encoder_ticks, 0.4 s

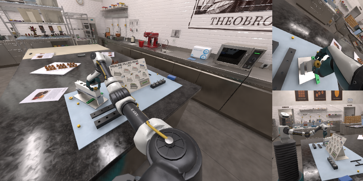R joints 71 29 53 49 -107 -58, 606 -405 169, 0 0 -100, 59 81 0, 29, tips 15 25 124, 24 69 125, 6 68 126, -10 40 66, -22 39 59. Torso joints 346. Base. Head -58 34. Camera 58 -80 563, 41 -70 -58, -85 -53 3
2851,2375,2649,2607,829,1391,29,15,25,124,24,69,125,6,68,126,-10,40,66,-22,39,59,346,0,0,2048,1385,2438

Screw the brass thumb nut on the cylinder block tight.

2893,2368,2574,2597,817,1316,22,15,25,124,24,60,125,7,64,125,-10,40,66,-21,39,59,346,0,0,2048,1386,2438
